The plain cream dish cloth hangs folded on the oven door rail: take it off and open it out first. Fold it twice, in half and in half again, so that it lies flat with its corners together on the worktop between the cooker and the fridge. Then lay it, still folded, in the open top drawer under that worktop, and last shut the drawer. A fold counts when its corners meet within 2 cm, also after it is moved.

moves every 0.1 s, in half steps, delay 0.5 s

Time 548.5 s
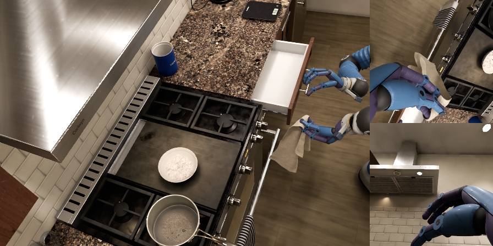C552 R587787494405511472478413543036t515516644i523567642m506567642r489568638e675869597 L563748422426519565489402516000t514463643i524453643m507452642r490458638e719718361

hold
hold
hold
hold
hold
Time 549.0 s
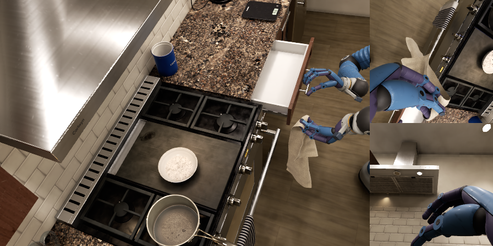C552 R587787494405511472478413543036t515516644i523567642m506567642r489568638e675869597 L563748422426519565489402516000t514463643i524453643m507452642r490458638e719718361

hold
hold
hold
hold
hold
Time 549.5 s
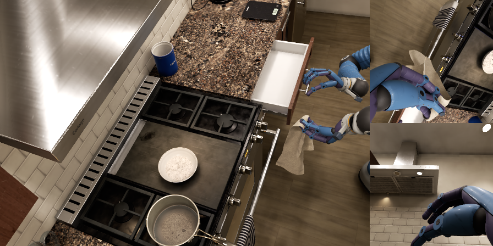C552 R587787494405511472478413543036t515516644i523567642m506567642r489568638e675869597 L563748422426519565489402516000t514463643i524453643m507452642r490458638e719718361

hold
hold
hold
hold
hold
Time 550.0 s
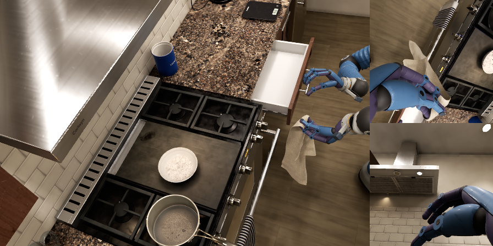C552 R587787494405511472478413543036t515516644i523567642m506567642r489568638e675869597 L563748422426519565489402516000t514463643i524453643m507452642r490458638e719718361

hold
hold
hold
hold
hold
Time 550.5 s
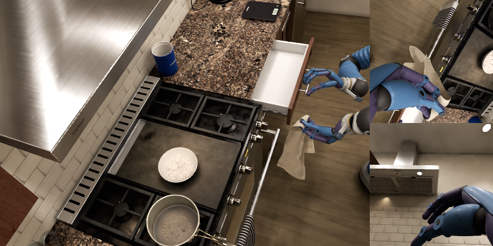C552 R587787494405511472478413543036t515516644i523567642m506567642r489568638e675869597 L563748422426519565489402516000t514463643i524453643m507452642r490458638e719718361

hold
hold
hold
hold
R509512478478498501500
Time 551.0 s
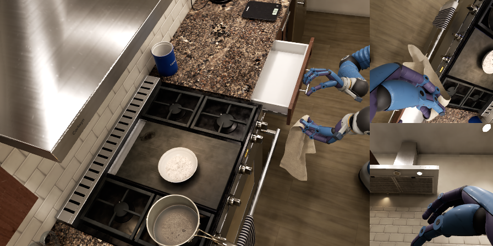C552 R587787494405511472478413543036t515516644i523567642m506567642r489568638e675869597 L563748422426519565489402516000t514463643i524453643m507452642r490458638e719718361

R518528457458496500500
R521536445452494498500
R521532445450494501500e541548406 L504496498
R521534445450496501500e541542406
R519534447450496499500
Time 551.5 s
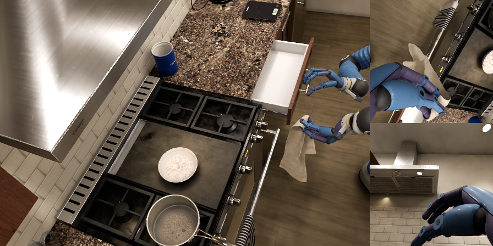C552 R587787494405510472478413545036t515516644i523567642m506568642r489568638e675869597 L563748422426519565489402516000t514463643i524453643m507452642r490458638e719718361

R519534447450494499500 L502496502
R519536447452494498500e526516431
R519536447452494498500e496498456
R519534449450494499500e476486467
R519534449450494499500e472482467
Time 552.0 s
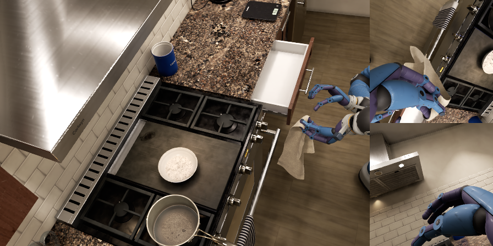C552 R592797479406496466474442578036t515516644i523567642m506568642r489568638e686883574 L563748422426519565489402516000t514463643i524453643m507452642r490458638e719718361

R518530451454496498500e474482467
R511518471472498497500e483488479
hold
hold
hold
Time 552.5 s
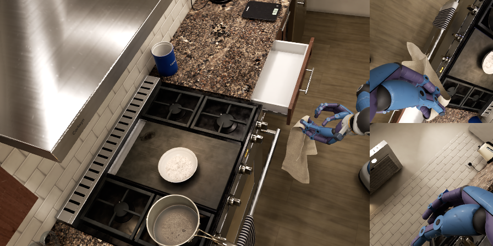C552 R597807464408480466469484594036t515516644i523567642m506568642r489568638e690886557 L563748421426519565489402516000t514463643i524453643m507452642r490458638e719718361

hold
hold
R498498502
R498498504
hold
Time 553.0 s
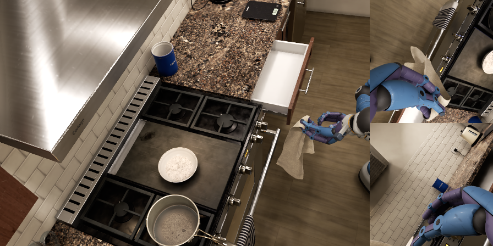C552 R599810458408475468467500595036t515516644i523567642m506568642r489568638e686884553 L563748421426519565489402516000t514463643i524453643m507452642r490458638e719718361

hold
hold
hold
hold
hold
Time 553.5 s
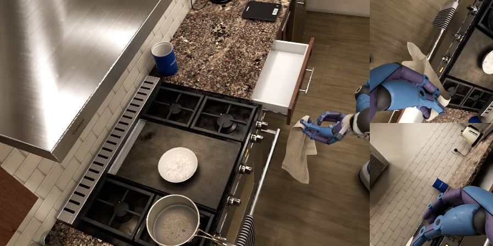C552 R598810459408476468467500595036t515516644i523567642m506568642r489568638e686884553 L563748421426519565489402515000t514463643i524453643m507452642r490458638e719718361

hold
hold
hold
hold
hold
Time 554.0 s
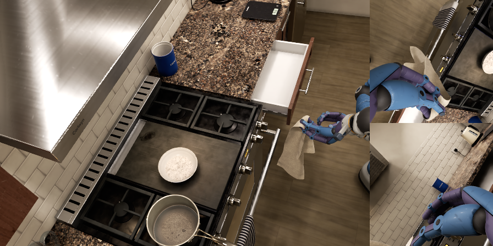C552 R598810459408476468467500595036t515516644i523567642m506568642r489568638e686884553 L563748421426519565489402516000t514463643i524453643m507452642r490458638e719718361

hold
hold
hold
hold
hold
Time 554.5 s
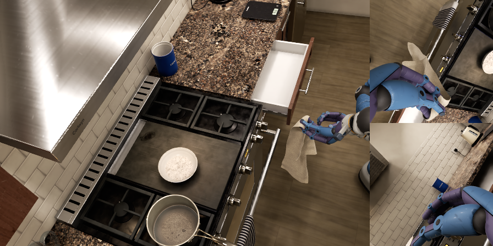C552 R598810459408476468467500595036t515516644i523567642m506568642r489568638e686884553 L563748421426519565489402516000t514463643i524453643m507452642r490458638e719718361

hold
hold
hold
hold
hold
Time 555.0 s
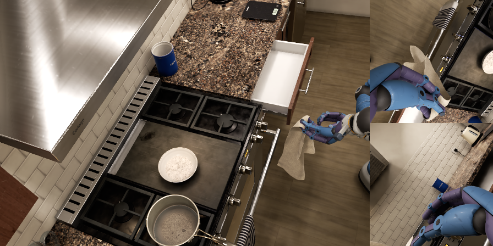C552 R598810459408476468467500595036t515516644i523567642m506568642r489568638e686884553 L563748421426519565489402516000t514463643i524453643m507452642r490458638e719718361

hold
hold
hold
L502496504500500498500e484536493
Le479566481
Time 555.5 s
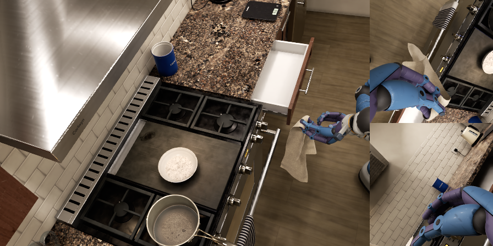C552 R598810459408476468467500595036t515516644i523567642m506568642r489568638e686884553 L563748421426519565489402516000t514463643i524453643m507452642r490458638e719718361

Le479576479
Le479570485
L502496504e479574487
R502496504 Le476576491
Le476576495
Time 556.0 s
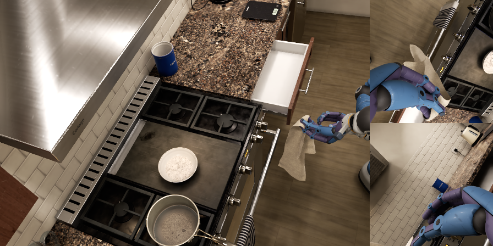C552 R598810459408476468467500595036t515516644i523567642m506568642r489568638e686884553 L564748422426519565488402516000t514463643i524453643m507452642r490458638e719720360

Le476576499
Le470576506
Le470578510
Le471574514
Le473574515
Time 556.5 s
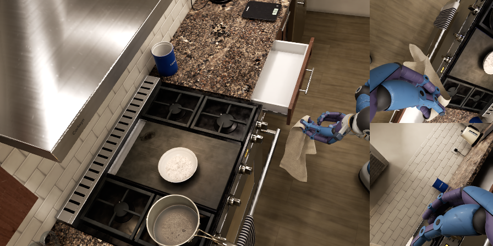C552 R598810459408476468467500595036t515516644i523567642m506568642r489568638e686884553 L564748421426520565488402516000t514463643i524453643m507452642r490458638e714738355

Le469578524
Le464588532
Le466584536
Le468572538
Le468568542
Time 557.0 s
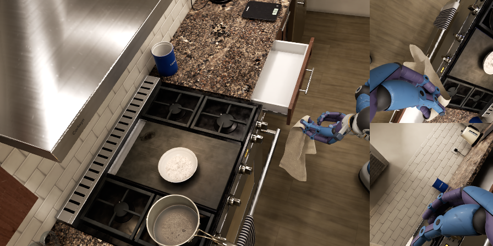C552 R598810459408476468467500595036t515516644i523567642m506568642r489568638e686883553 L564749421426520565488402516000t514463643i524453643m507452642r490458638e708757356

Le466566548
Le467558552
Le467558558
Le467556562
Le467548564
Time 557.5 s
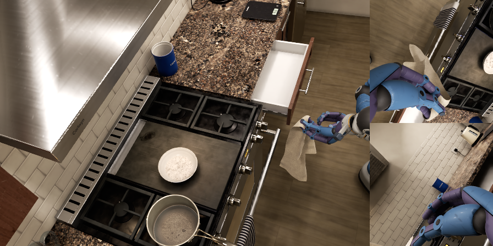C552 R598810459408476468467500595036t515516644i523567642m506568642r489568638e686883553 L564748421426519565488402516000t514463643i524453643m507452642r490458638e701776363

Le467544568
Le468540572
L502496506494498504500e478526549
L502494508480498509500e500502502
L506490508471496514500e516482463
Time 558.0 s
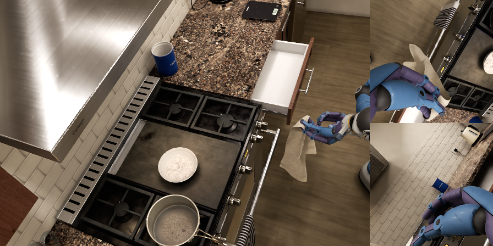C552 R598810459408476468467500595036t515516644i523567642m506568642r489568638e686884553 L564748421427519565488402515000t514463643i524453643m507452642r490458638e692792376

L506494506467496516500e520482457
L506494506467498516500
L504496508467498514500
L505496510467498514500
L505494510467498514500
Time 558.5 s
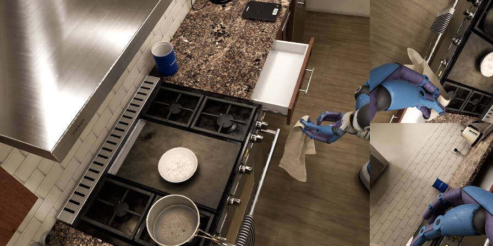C552 R598810459408476468467500595036t515516644i523567642m506568642r489568638e686884553 L563748422425521563491403521000t514463643i524453643m507452642r490458638e687799388

L507494510469496514500e504502494
L507494510469496514500e504504496
L504496508467498514500
L504494508467498516500
L506496508467496516500
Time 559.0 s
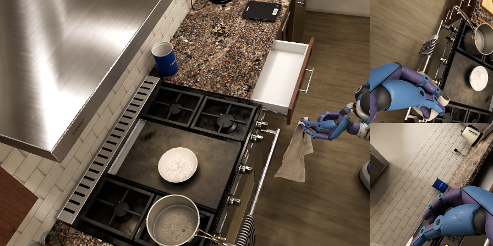C552 R598810459408476468467500595036t515516644i523567642m506568642r489568638e686884553 L564748423420529552504415553000t514463643i524453642m507452642r490458638e691796380

L504496508469496514500
L505496510469498514500
L505498510467498514500m499507497
L506498508467498516500e511494481
L506496508467498516500
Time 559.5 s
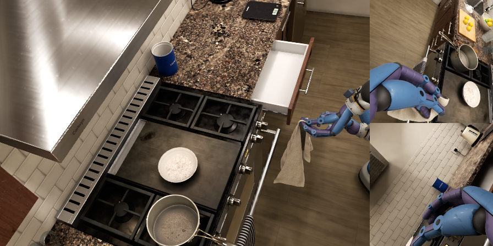C552 R598810459408476468467500595036t515516644i523567642m506568642r489568638e686883553 L565748424414532540512437576000t514463643i524453642m507452642r490458638e693796376

L504498508469496514500
L505498510469496514500
L505496510467498516500
L504496508467498516500
L504498506475498511500e507496490
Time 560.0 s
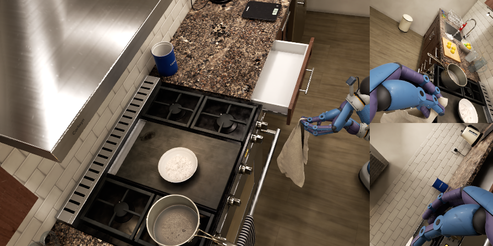C552 R598810459408476468467500595036t515516644i523567642m506568642r489568638e686884553 L565748425409531528517465592000t513463643i524453642m506452642r490458638e696794372

Li497510495
L502496502496500502500
hold
hold
hold
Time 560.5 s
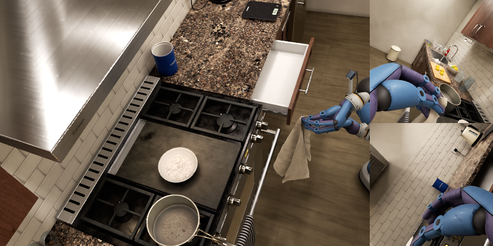C552 R598810459408476468467500595036t515516644i523567642m506568642r489568638e686884553 L565748426405526518517494598000t513463643i524453642m506452642r490458638e698793368

hold
hold
hold
hold
L500496504
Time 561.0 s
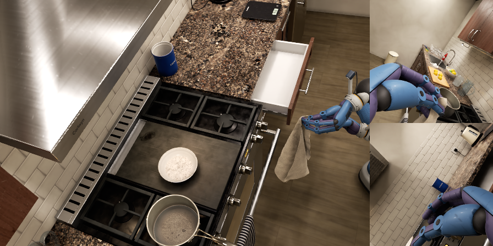C552 R598810459408476468467500595036t515516644i523567642m506568642r489568638e686884553 L565748426404525516516500599000t513463643i523453642m506452642r490458638e699792367

hold
hold
hold
hold
hold
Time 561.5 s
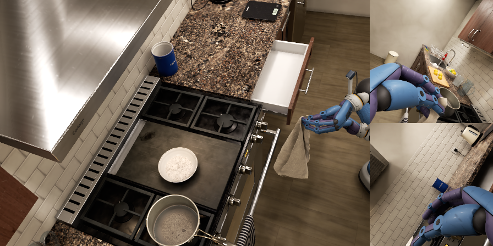C552 R598810459408476468467500595036t515516644i523567642m506568642r489568638e686884553 L565748426404525516516500599000t513463643i523453642m506452642r490458638e699792367

hold
hold
hold
hold
hold
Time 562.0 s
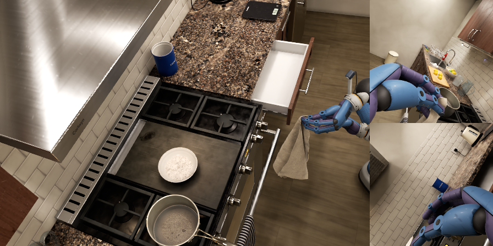C552 R598810459408476468467500595036t515516644i523567642m506568642r489568638e686884553 L565748427404525516516500599000t513463643i523453642m506452642r490458638e698792368

hold
hold
hold
hold
hold
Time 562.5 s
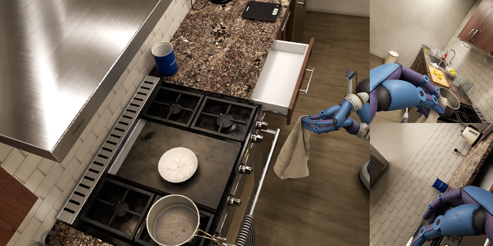C552 R598810459408476468467500595036t515516644i523567642m506568642r489568638e686884553 L565748427404525516516500599000t513463643i523453642m506452642r490458638e698792368

hold
hold
hold
hold
hold
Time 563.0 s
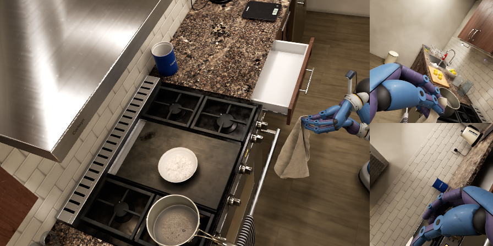C552 R598810459408476468467500595036t515516644i523567642m506568642r489568638e686884553 L565748427404525516516500599000t513463643i523453642m506452642r490458638e698792368

hold
hold
hold
hold
hold
hold
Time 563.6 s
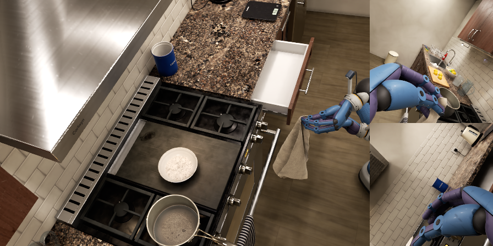C552 R598810459408476468467500595036t515516644i523567642m506568642r489568638e686884553 L565748427404525516516500599000t513463643i523453642m506452642r490458638e698792368

hold
hold
hold
hold
hold
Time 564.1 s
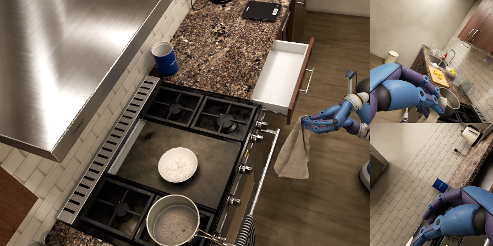C552 R598810459408476468467500595036t515516644i523567642m506568642r489568638e686884553 L565748427404525516516500599000t513463643i523453642m506452642r490458638e698792368

hold
hold
hold
hold
hold
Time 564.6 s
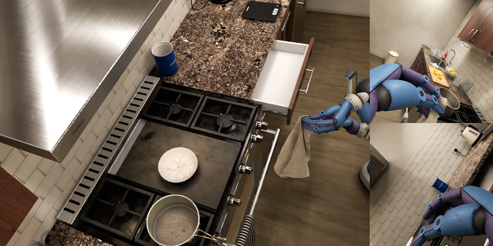C552 R598810459408476468467500595036t515516644i523567642m506568642r489568638e686884553 L565748427404525516516500599000t513463643i523453642m506452642r490458638e698792368

hold
hold
hold
hold
hold
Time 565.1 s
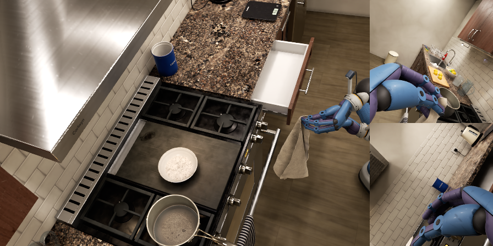C552 R598810459408476468467500595036t515516644i523567642m506568642r489568638e686884553 L565748427404525516516500599000t513463643i523453642m506452642r490458638e698792368

hold
hold
hold
hold
L502492498490494499500
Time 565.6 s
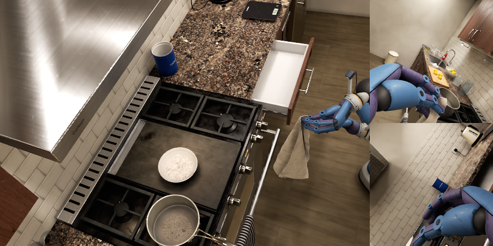C552 R598810459408476468467500595036t515516644i523567642m506568642r489568638e686884553 L565748427404525516516500599000t513463643i523453642m506452642r490458638e698792368

L500488494480488497500
L500484494474486497500e492468504
L500484494474486497500e492468504
L502486492476486497500e492474506
L500486492476486497500e492474506
L500484492476486497500e492470506
L500486492476486497500
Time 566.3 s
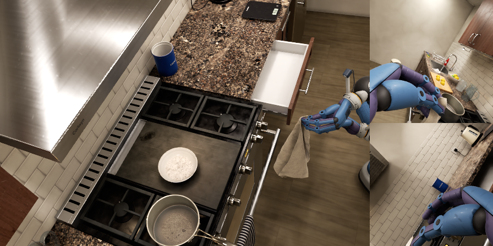C552 R598810459408476468467500595036t515516644i523567642m506568642r489568638e686884553 L565748425404527510512507599000t513463643i523453642m506452642r490458638e698790368

L500486492476486497500
L500486492474486497500
L500488494476486497500
L500488494476486499500
L498488494476486497500e494474508
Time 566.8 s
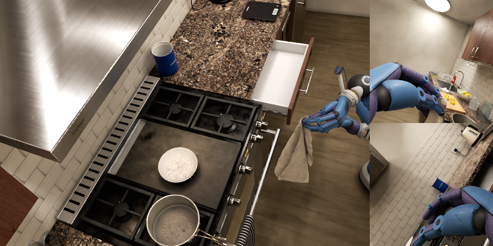C552 R598810459408476468467500595036t515516644i523567642m506568642r489568638e686884553 L564745422405530489499532595000t513463643i523454642m506452642r490458638e696781369

L498488492478488497500
L502488496486492499500
hold
hold
hold
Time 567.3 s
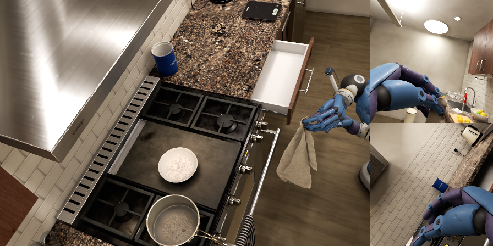C552 R598810459408476468467500595036t515516644i523567642m506568642r489568638e686884553 L564742418408527470488553584000t513463643i523454642m506452642r490458638e694774371

hold
hold
hold
hold
hold
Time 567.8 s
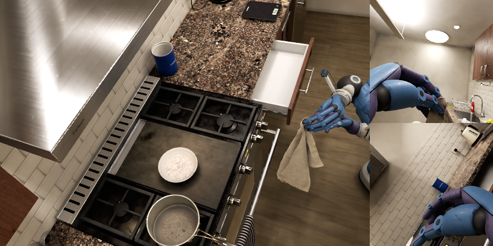C552 R598810459408476468467500595036t515516644i523567642m506568642r489568638e686884553 L563741417410525463485560579000t513463643i523454642m506452642r490458638e694770372

hold
hold
hold
hold
hold
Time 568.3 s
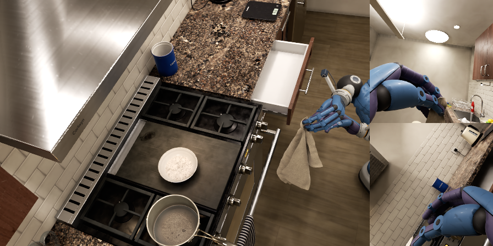C552 R598810459408476468467500595036t515516644i523567642m506568642r489568638e686884553 L563741417410525463485560579000t513463643i523454642m506452642r490458638e694770372

hold
hold
hold
hold
hold
